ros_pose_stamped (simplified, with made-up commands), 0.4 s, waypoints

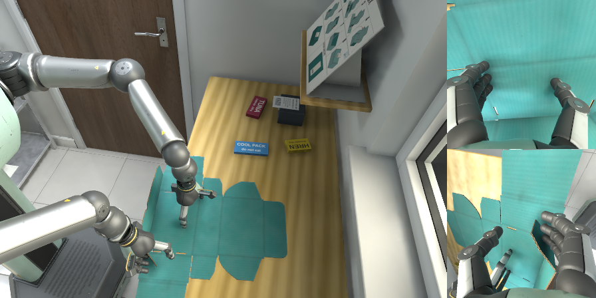R 609 -47 875, 37 7 -93, -86 -37 -37, 66, tips 0 -43 145, 23 41 147, 0 41 146, -23 45 147. L 630 168 819, 0 0 -100, 2 -100 0, 105, tips 0 62 145, 23 -62 147, 0 -61 147, -23 -61 146. Base. Camera 888 -352 1810, -17 63 -76, 96 27 1
right_pose: {position: {x: 0.6093, y: -0.0473, z: 0.8750}, orientation: {x: -0.816, y: 0.547, z: -0.133, w: 0.135}}
right_gripper: {position: 0.0658}
right_thumb: {thumb_x: 0.0000, thumb_y: -0.0426, thumb_z: 0.1449}
right_index: {index_x: 0.0230, index_y: 0.0409, index_z: 0.1466}
right_middle: {middle_x: 0.0000, middle_y: 0.0410, middle_z: 0.1463}
right_ring: {ring_x: -0.0230, ring_y: 0.0448, ring_z: 0.1468}
left_pose: {position: {x: 0.6301, y: 0.1684, z: 0.8194}, orientation: {x: -1.000, y: -0.011, z: -0.002, w: 0.002}}
left_gripper: {position: 0.1047}
left_thumb: {thumb_x: 0.0000, thumb_y: 0.0618, thumb_z: 0.1452}
left_index: {index_x: 0.0230, index_y: -0.0617, index_z: 0.1466}
left_middle: {middle_x: 0.0000, middle_y: -0.0606, middle_z: 0.1466}
left_ring: {ring_x: -0.0230, ring_y: -0.0610, ring_z: 0.1465}
base: {forward: 0.0000, left: 0.0000, turn_left: 0.000}

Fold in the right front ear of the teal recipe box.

right_pose: {position: {x: 0.6143, y: 0.0088, z: 0.8760}, orientation: {x: -0.876, y: 0.474, z: -0.070, w: 0.058}}
right_gripper: {position: 0.0656}
right_index: {index_x: 0.0230, index_y: 0.0412, index_z: 0.1460}
right_middle: {middle_x: 0.0000, middle_y: 0.0403, middle_z: 0.1461}
right_ring: {ring_x: -0.0230, ring_y: 0.0386, ring_z: 0.1458}
left_pose: {position: {x: 0.6286, y: 0.1689, z: 0.8072}, orientation: {x: -1.000, y: -0.003, z: -0.001, w: -0.003}}
left_gripper: {position: 0.1033}
left_thumb: {thumb_x: 0.0000, thumb_y: 0.0621, thumb_z: 0.1450}
left_index: {index_x: 0.0230, index_y: -0.0611, index_z: 0.1472}
left_middle: {middle_x: 0.0000, middle_y: -0.0593, middle_z: 0.1475}
left_ring: {ring_x: -0.0230, ring_y: -0.0550, ring_z: 0.1485}
